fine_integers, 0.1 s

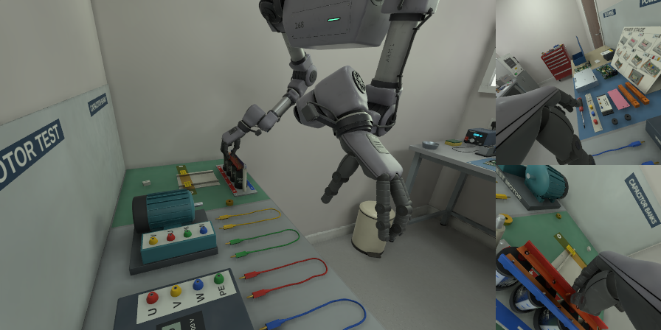R 154 -359 119, -5 -25 -97, 97 -23 0, 0, tips 15 41 123, 21 53 125, 5 53 124, -12 43 56, -28 40 51. L 356 349 275, 20 -1 -98, -9 -100 -1, 96, tips 15 12 123, 26 -105 124, 5 -106 125, -16 -106 122, -40 -102 103. Base. Camera 703 503 499, -56 -73 -39, -80 60 2
15413,-35892,11879,23260,18402,-2929,0,1456,4115,12346,2097,5326,12479,500,5279,12447,-1176,4266,5580,-2777,4023,5052,35632,34883,27521,-31190,1421,-3141,9600,1502,1197,12309,2592,-10542,12444,500,-10618,12530,-1612,-10634,12168,-3972,-10202,10319,0,0,0

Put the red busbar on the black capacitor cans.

15406,-35881,11077,23334,18433,-2918,0,1950,7079,10850,1996,3714,11690,500,3968,11716,-1165,4270,5572,-2745,3990,5075,35634,34864,27517,-31193,1421,-3142,9600,1500,1195,12310,2592,-10540,12445,500,-10616,12531,-1612,-10634,12168,-3972,-10201,10319,13,-5,2
